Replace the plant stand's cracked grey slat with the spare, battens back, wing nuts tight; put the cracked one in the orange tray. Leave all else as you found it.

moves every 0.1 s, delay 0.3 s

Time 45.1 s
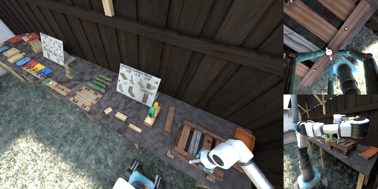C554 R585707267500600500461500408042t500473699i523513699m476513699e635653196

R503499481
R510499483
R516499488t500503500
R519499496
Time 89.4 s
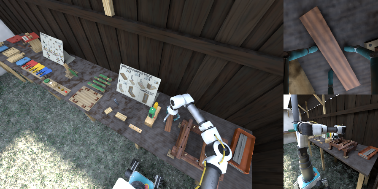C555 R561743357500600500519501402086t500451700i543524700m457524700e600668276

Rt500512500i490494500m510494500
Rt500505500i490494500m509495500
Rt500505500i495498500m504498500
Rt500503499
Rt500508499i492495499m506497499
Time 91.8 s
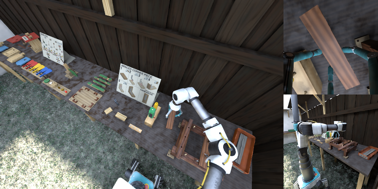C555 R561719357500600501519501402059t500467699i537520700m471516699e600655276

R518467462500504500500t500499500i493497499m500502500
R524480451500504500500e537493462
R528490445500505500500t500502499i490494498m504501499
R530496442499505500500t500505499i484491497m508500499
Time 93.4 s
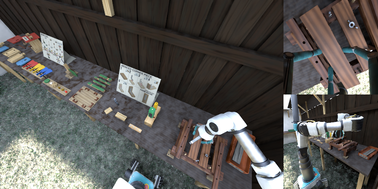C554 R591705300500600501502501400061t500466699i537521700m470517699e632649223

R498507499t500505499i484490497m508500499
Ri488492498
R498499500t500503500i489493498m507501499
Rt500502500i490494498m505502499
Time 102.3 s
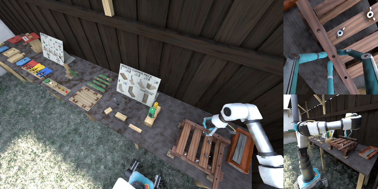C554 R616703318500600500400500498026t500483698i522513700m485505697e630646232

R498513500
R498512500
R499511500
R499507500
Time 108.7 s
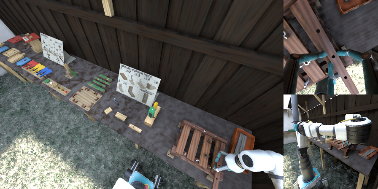C554 R619708265500600500500500400030t500481699i522513700m483510699e631652178

R484489506500476500500t500505498i488491496m507501498
R479495508500469500500t500507498i487492496m507496498
R476498509500463500500t500506498
R474499509500460500500m506496498
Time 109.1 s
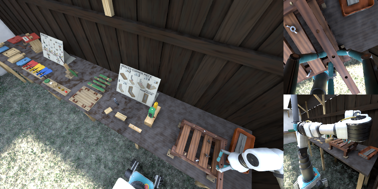C554 R617701266500600501515501401029t500482699i522513700m484510698e632651181

R474498509500458500500m506500498
R473499510500458500500e502496516
R473499510500458500500m505503499
R473499510500457500500
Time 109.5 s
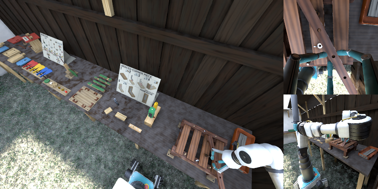C554 R608701269500600500558500418026t500484698i522513700m485506698e633651187

R474499509500458501500
R475498510500459501500i488490496
R477498508500464500500
R480498507500470500500m506503499
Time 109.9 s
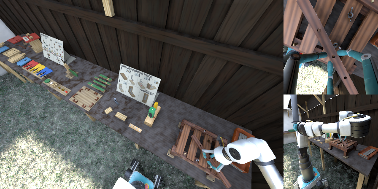C554 R600702273500600500590500457026t500484698i522513700m485507697e634650194

R485499505500478500500
R490499503500485500500
Ri486493496m504498499
hold
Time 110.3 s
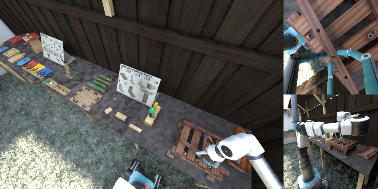C554 R594701275500600499600500494026t500484698i523512700m486508697e635650200

hold
Ri488491496m506501499
hold
hold
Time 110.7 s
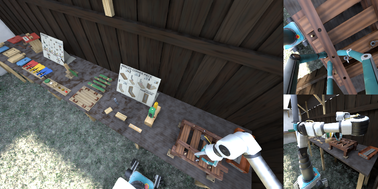C554 R592701276500600499600500501026t500484698i522514700m485506697e635650202

R497499497500499500500
R494499493500497500500
R491499486500495500500
R488500482500494500500i488490496m506502499
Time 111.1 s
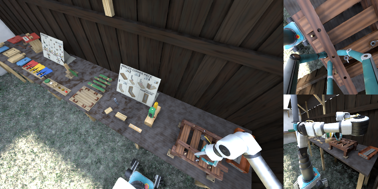C554 R592702276500600499600500501026t500484698i522513700m486506698e635650201

R489504483500495500500e499499483
R492508488e499501486
R495512494
R497514497
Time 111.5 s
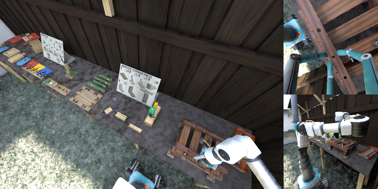C554 R590702271500600500600500507026t500484698i523512700m486506698e635650198

R498515499
R499514499
R499513500
R499511500
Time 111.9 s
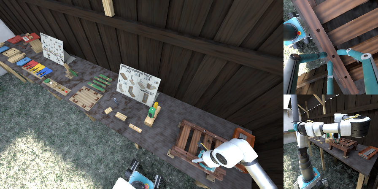C554 R588707269499600499600501508026t500484698i523512700m486506698e634651196

R499509500m505503499
Rt500505499i486491496m506502499
Ri491498498m503498499
Rt500502500i494500499m501499500
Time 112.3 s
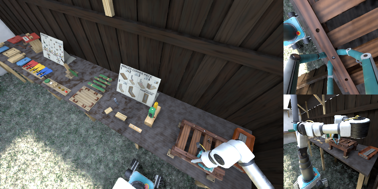C554 R589711269499600499600501508018t500486698i516507698m488507697e634653195

Rt500500501i496500500m499500501
Rt500499501i498500500m499503501
Rt500498501i499500500m498504501
R498499500500501500500i500501500
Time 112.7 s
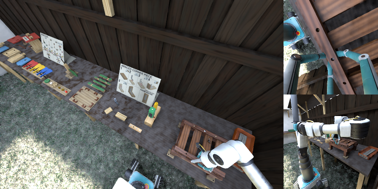C554 R589712269499600499600501508017t500486698i515507698m487506698e634653195

R498499500500502500500i499500500m500501500
Rt500501500i499500500m501498500
Rt500500499i501500500
Rt500499500i502501500m499499500
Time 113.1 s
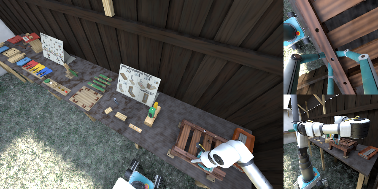C554 R589712269499600499600501507021t500484699i516508699m485509699e634653195

Rt500498500m498501500
Rt500497500i503501500m497502500
Rt500490500i507504500m492505500
Rt500490500i507505500
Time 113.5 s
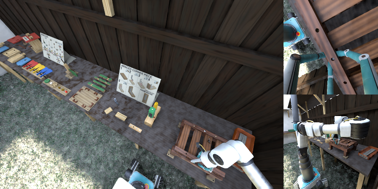C554 R589712269499600499600501507023t500484699i518509699m485507699e634653195

Rt500493501m494504501
Rt500497501i502502500
Ri499500500
Ri499500500m500501500
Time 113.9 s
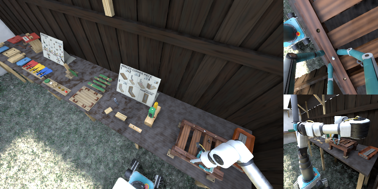C554 R589712269499600499600501507042t500473699i525514699m477512699e634653195

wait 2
R499494499
R499489500
R500480500501498500500
R501474502501496500500t500501500
R505475503500489500500
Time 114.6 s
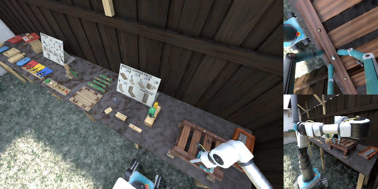C554 R589711269499600499600501507043t500472700i524514699m476514699e634653195

R511481506500481499500
R518489510500470499500
R524494513500462500500e500500497
R527498514500457500500e499500500
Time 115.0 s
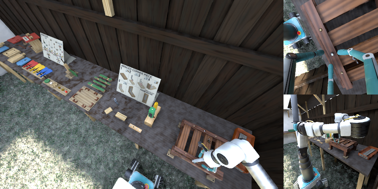C554 R590703270499600500599501515043t500473700i524514699m476514699e634651196

R528499515500456499500e500500499
R525499513500460499500
R520499511500466499500
R514499508500475500500
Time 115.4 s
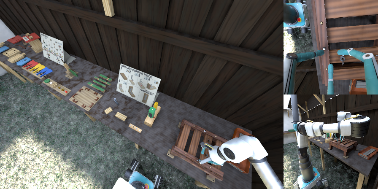C554 R599702274499600500583501556043t500473700i524514699m476514699e634651196

R508501505500484499500
R503504502500492499500
R500506501
R499505500500499500500
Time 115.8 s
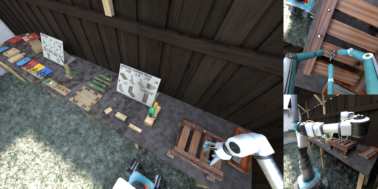C554 R606702278499600499556501583043t500473700i524514699m476514699e634651197

hold
hold
hold
R498502500
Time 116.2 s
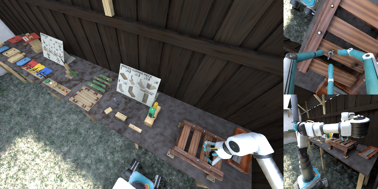C554 R606704278500600499552501585043t500473700i524514699m476514699e634652197

R498506500
R499513499500499500500
R499517499
R499516499
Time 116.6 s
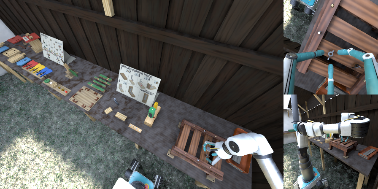C554 R606705278500600499552501585043t500473700i524514699m476514699e634652197

R498512499
R498507500
hold
hold
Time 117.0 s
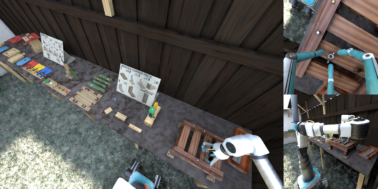C554 R606711278500600499551501586043t500473700i524514699m476514699e634654196

Rt500503500i498499500m502499500
Rt500509500i493496500m507496500
Rt500513500i490494500m510494500
Rt500507500i490494500m510494500
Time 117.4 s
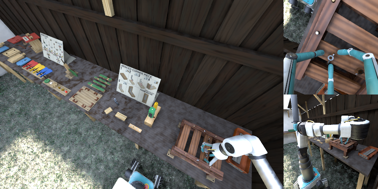C554 R606712278500600499551501586042t500474700i524514699m476514699e634654196

Rt500506500i496498500m499500500
Ri496498500m499501499
Rt500504499i497498499m506496498
Rt500507497i492495497m513493496
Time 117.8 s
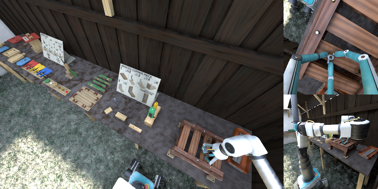C554 R607711278500600499551501586022t500485700i513508699m482511700e634654196

Rt500504498i496497498m509495498
Rt500504498i497497498m502498499
Rt500505498i496496498m502497499
Rt500507498i494495498m503496499
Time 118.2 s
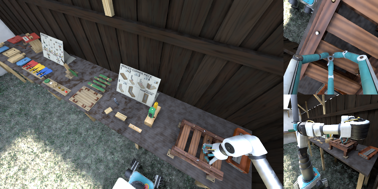C554 R606712278500600499551501586014t500488699i511507698m487508698e634654196

Rt500506498i495494498m504495499
Rt500507498
Rm505495498
R499496500
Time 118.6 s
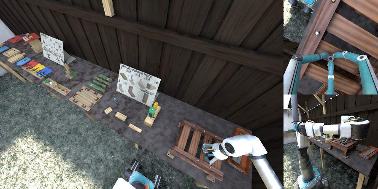C554 R606712278500600499551501586014t500488699i510507698m487508699e634654196

R499491500
R498484498500499500500i496493498m504495498
R496477496500497500500
R492477490501492500500
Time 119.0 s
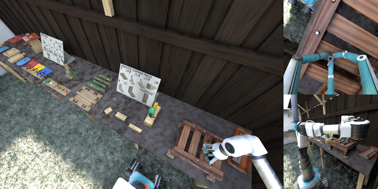C554 R606711278500600499551501586013t500488699i510506698m487508699e634654196

R488483483500485500500
R484490476500479499500
R480495471500474500500
R477498476500472500500m502495499
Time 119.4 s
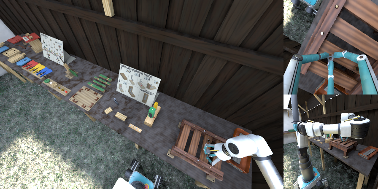C554 R605704275500600500544500590013t500488699i511506698m487508698e634652195

R474500487499470500500e500499495
R474501500499471500500e501497510
R474501508499472500500
R478500510500477500500
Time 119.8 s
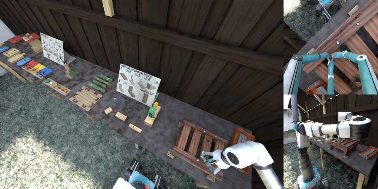C554 R598703268500600500513500599014t500488699i510506698m487508699e634652190

R483500507500483500500
R489500505500489501500
Rt501508497m502495499
hold
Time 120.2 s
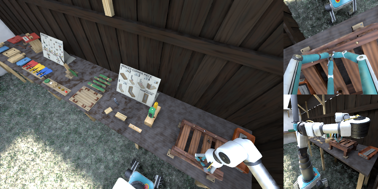C554 R590704270501600500484501599014t500488699i510506698m487507699e634651197

hold
hold
R498500499
R497502499
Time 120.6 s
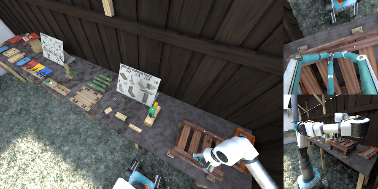C554 R589704271500600499479501598014t500488699i510506698m486507699e635652198

R496505499
R497506499
R498506499500500499500
R498505499
R498503500
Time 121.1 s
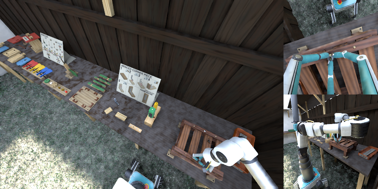C554 R589705270500600499479500598014t500488699i510506698m486507699e635652198

hold
hold
hold
R498499500500520500500
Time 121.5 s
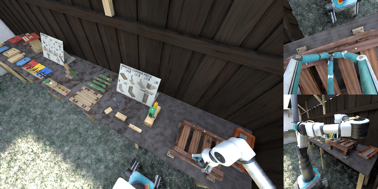C554 R589707270500600499479501598013t500488699i510506698m486507699e634653198

R499499500500540500500
R499499500500554500500i497495498m503494498
R499499499500558500500e500498492
R499499499500559500500
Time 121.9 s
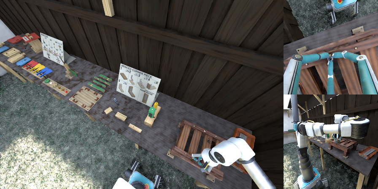C554 R589707271500600499491501600013t500488698i510505698m486508699e634653198

R499499499500560500500
R499499499500560500500t501509497i494494497m503491498
R499499499500560500500t501510497i493493497m504490497
R499499499500560500500t501511497i491492497m505489497e499497494
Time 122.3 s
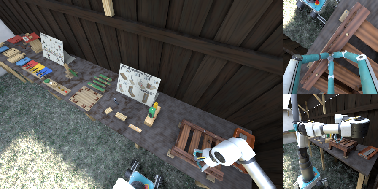C554 R589707270500600499556501583013t500488698i511505698m487509699e634652197

R499499499500560500500t501511497i491492496
R499499498500560500500t501509497m504489497
R499499498500557500500t501509497
R498499498500540500500
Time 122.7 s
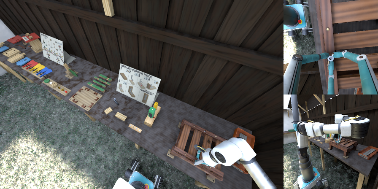C554 R589708271499600500597501526013t500489699i511505698m488508698e634651196

R498499499500521500500
hold
hold
hold
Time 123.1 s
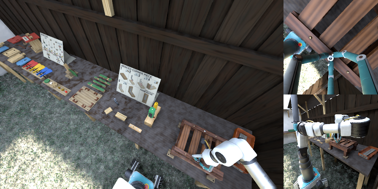C554 R589708271499600500595501468013t500488699i511504698m488508698e634651196

hold
R498498498t500505498i496496498m502494499
Rt500501500i500500501m501500500
R498497499t500499500i501500500m499500500
R498496499t500499500i501501500m498501500
R498496499t500498500i501501499m497501500
R498496500t500497500i502501500m496501500
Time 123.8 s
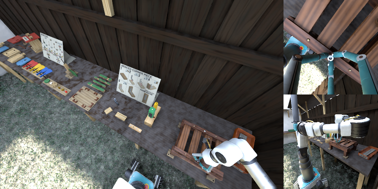C554 R589708271499600500593501464015t500487699i512505699m488509698e634651196

R498496500t500490500i509505500m490504500
R499496499t500489501i510507501m487505501
R502497495
R505499492t500496500m497501500
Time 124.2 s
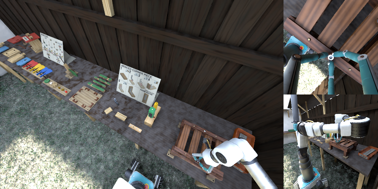C554 R589707271499600500593501465021t500484699i514507699m485511698e634651196

R509499496m502499500
R512499503
R515499510
R516499512
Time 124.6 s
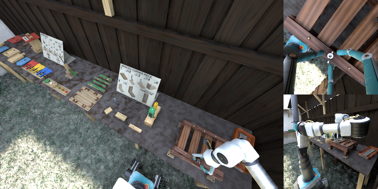C554 R591706269499600500594501465043t500473700i523513699m474515699e634651194

R517499506
R517499498
R516499489
R511499482t500505499
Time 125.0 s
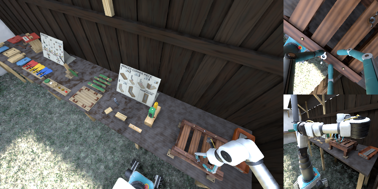C554 R596706272499600500594501465044t500470700i523513699m476514699e634652194

R503500479
R494499479t500505499
R486499483
R480499488t500502500
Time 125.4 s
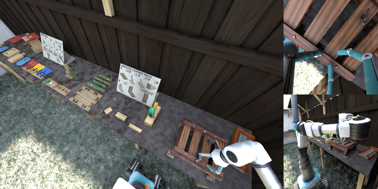C554 R601706268499600500593501464043t500472699i523513699m476514699e633652187

R477499497t500500501e501497503
R478499505t500498501
R482499513t500496501
R488499519t500494501
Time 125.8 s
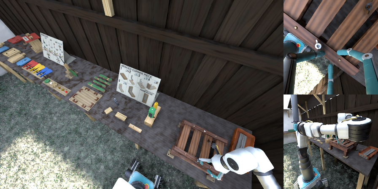C554 R597706263499600500593501464039t500477698i523513699m476514699e633652185

R496499521t500493501
R505499521t500492501
R513500516t500495501
R519499510
